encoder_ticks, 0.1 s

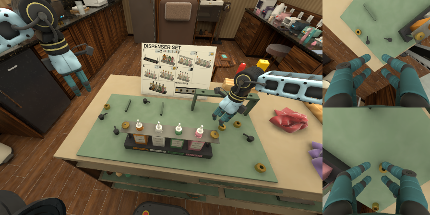R joints 112 43 -125 93 -71 69 -90, 507 -218 87, -1 6 -100, 66 -75 -5, 23, tips 18 -20 131, 19 19 131, -19 20 131, -19 -20 131. L joints 124 68 -106 100 -75 104 -98, 446 346 259, 0 0 -100, -65 -76 0, 23, tips 19 19 131, 19 -20 131, -19 -20 131, -19 20 131. Torso joints 700. Base. Camera 132 10 548, 66 9 -74, 13 -99 0
3322,2538,626,3109,1238,2828,1027,23,18,-20,131,19,19,131,-19,20,131,-19,-20,131,3461,2822,843,3191,1196,3226,936,23,19,19,131,19,-20,131,-19,-20,131,-19,20,131,700,0,0,2048

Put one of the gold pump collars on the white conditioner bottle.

3311,2571,614,3126,1181,2775,980,23,18,-20,131,19,19,131,-19,20,131,-19,-19,131,3460,2822,843,3192,1195,3226,936,23,19,19,132,19,-20,131,-19,-20,131,-19,19,131,700,0,0,2048
